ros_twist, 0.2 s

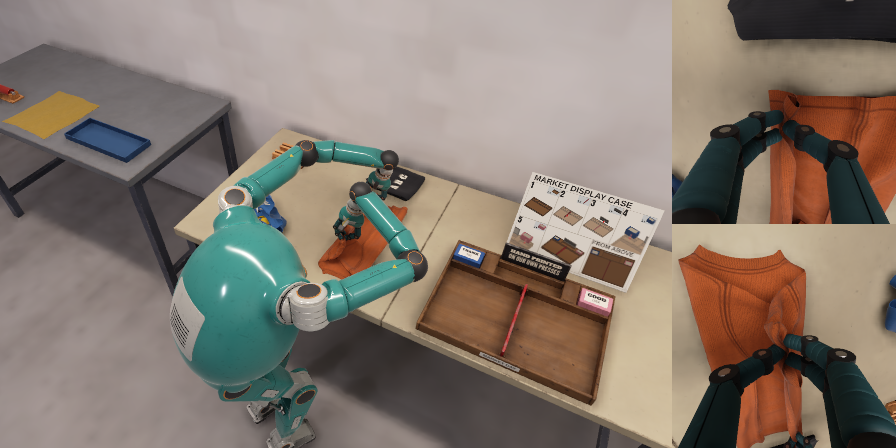R 405 79 901, -12 21 -97, -46 86 24, 0, tips 0 -8 144, 12 7 146, -12 7 146. L 640 232 854, -5 29 -95, 45 -85 -29, 0, tips 0 7 144, 12 -9 146, -12 -8 146. Base. Camera -271 -926 2176, 38 60 -71, 84 -55 -1

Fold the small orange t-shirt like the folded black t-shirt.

right_twist: {linear: {x: 0.029, y: -0.056, z: -0.058}, angular: {x: 0.11, y: 0.08, z: 0.00}}
right_gripper: {position: 0.000}
right_thumb: {thumb_x: 0.000, thumb_y: 0.000, thumb_z: 0.000}
right_index: {index_x: 0.000, index_y: 0.000, index_z: 0.000}
right_middle: {middle_x: 0.000, middle_y: 0.000, middle_z: 0.000}
left_twist: {linear: {x: 0.008, y: -0.025, z: -0.018}, angular: {x: 0.11, y: 0.00, z: -0.04}}
left_gripper: {position: 0.000}
left_thumb: {thumb_x: 0.000, thumb_y: 0.000, thumb_z: 0.000}
left_index: {index_x: 0.000, index_y: 0.000, index_z: 0.000}
left_middle: {middle_x: 0.000, middle_y: 0.000, middle_z: 0.000}
cmd_vel: {linear: {x: 0.000, y: 0.000}, angular: {z: 0.00}}
